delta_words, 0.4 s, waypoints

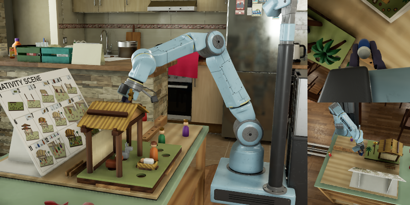R -111 313 1293, -38 90 -19, -44 0 90, 24. Base. Camera 446, 0 21 98, 100 0 0

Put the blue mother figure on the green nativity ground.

R right 79 up 49 near 38 cw 2 close 10 B500500500
